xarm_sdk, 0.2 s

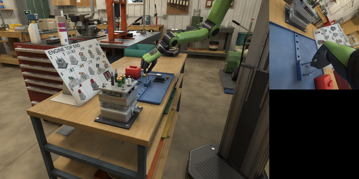R 454 -347 923, 6 -34 -94, 100 4 5, 0, tips 15 38 125, 16 57 126, 6 44 74, -10 40 66. Base. Camera 917 481 1240, -38 -83 -42, -91 42 -1
arm.set_servo_cartesian([453.7, -347.1, 923.2, 176.6, 20.0, 91.0])
arm.set_gripper_position(0)
arm.move_thumb(15.0, 37.9, 124.7)
arm.move_index(15.9, 56.6, 125.9)
arm.move_middle(6.4, 43.6, 74.1)
arm.move_ring(-9.9, 39.9, 66.3)
base.move(0.0, 0.0, 0.0)

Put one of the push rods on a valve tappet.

arm.set_servo_cartesian([454.0, -346.8, 939.7, 176.7, 20.0, 90.2])
arm.set_gripper_position(1)
arm.move_thumb(15.0, 39.8, 123.7)
arm.move_index(16.2, 54.5, 125.3)
arm.move_middle(5.7, 43.4, 73.8)
arm.move_ring(-10.0, 39.7, 66.5)
